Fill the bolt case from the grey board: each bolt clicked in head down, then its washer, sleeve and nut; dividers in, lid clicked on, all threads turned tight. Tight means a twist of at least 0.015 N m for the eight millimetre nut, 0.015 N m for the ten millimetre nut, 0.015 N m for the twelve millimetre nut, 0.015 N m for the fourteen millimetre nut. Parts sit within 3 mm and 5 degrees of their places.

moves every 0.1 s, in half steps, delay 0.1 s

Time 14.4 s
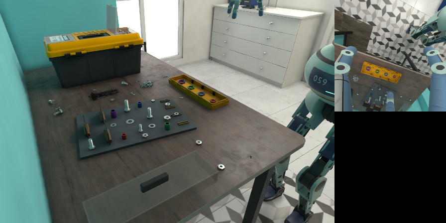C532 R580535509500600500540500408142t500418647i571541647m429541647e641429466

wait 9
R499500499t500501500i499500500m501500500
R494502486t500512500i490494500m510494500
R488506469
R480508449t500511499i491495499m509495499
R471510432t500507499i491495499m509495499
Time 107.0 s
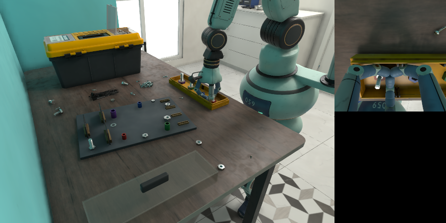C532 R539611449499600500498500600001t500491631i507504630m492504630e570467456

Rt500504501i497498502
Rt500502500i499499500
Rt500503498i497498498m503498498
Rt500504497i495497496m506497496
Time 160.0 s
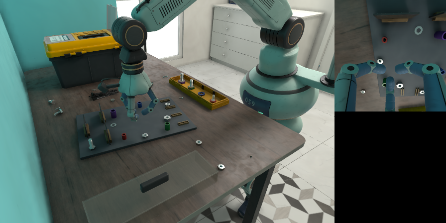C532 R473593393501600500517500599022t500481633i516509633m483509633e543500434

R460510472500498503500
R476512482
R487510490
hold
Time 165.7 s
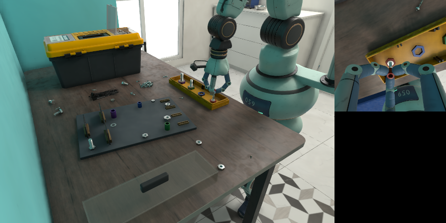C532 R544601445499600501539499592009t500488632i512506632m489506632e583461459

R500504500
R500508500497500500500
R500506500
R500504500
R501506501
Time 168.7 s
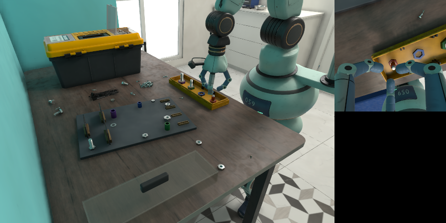C532 R541595442500600500535500594029t500477634i518510632m479513634e584460459

R423488424500482500500t500501499
R422496423500482500500
R424500423500482500500
R424500423499482501500
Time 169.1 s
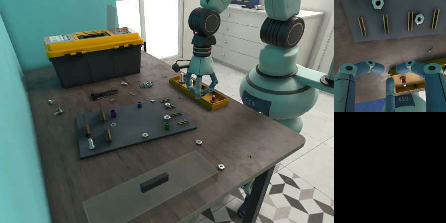C532 R523593423500600501520499598026t500479632i518510632m481511633e574466452

R424502423497482500500
R424504423497482500500
R429508427499482501500
R437512436499484501500
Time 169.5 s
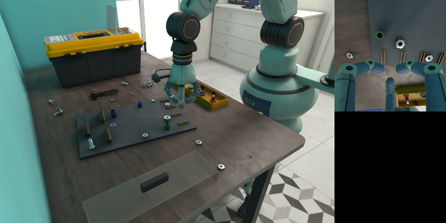C532 R508593409501600500508500600026t500479632i518510632m481511633e565473445

R450522448499488501500
R463530464499490501500
R480530480499492501500
R493524493499496501500
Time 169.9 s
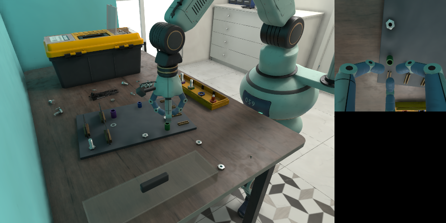C532 R498599399500600500498500600026t500479632i518510632m481511633e556484437

R499514499
hold
R500500500500500500500
hold
R500502500
R500514500
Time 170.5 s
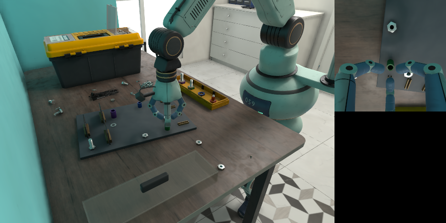C532 R498601398500600500498500600026t500479632i518510632m481511633e555485436

R499526501
R499530501
R500524500
R501512499
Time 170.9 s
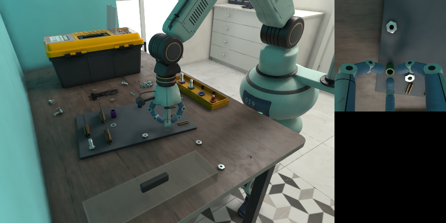C532 R498606398500600500498500600026t500479632i518510632m481511633e553488435

R500504500
hold
R500500500
Rt500504500i496498500m505497499
hold
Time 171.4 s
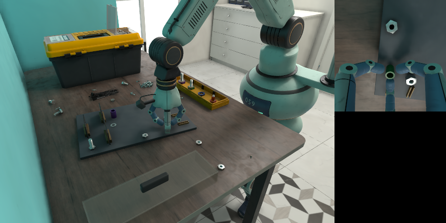C532 R498607398500600500498500600026t500479632i518510632m481511633e553488435

Rt500504501m505498500
Rt500504500i496498500m504498500
Rt500504500i496498500m504498500
Rt500504500m504497500
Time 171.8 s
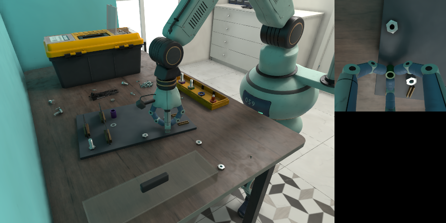C532 R498607398500600500498500600017t500484633i514508632m486508633e553488435

Rt500500499i499499499m502499499
Rt500502497i496497496m505497496
Rt500503497i495497496m505497495
hold
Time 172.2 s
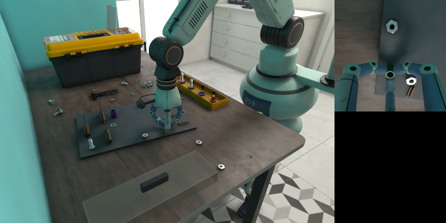C532 R498607398500600500498500600014t500484633i513507632m488507633e553488435

Rm504498497
hold
hold
R500488500
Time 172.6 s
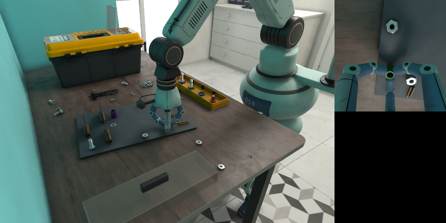C532 R498607398500600500498500600013t500485632i513507632m488507632e553488435

R500472500
R500450503
R503438508
R513440538
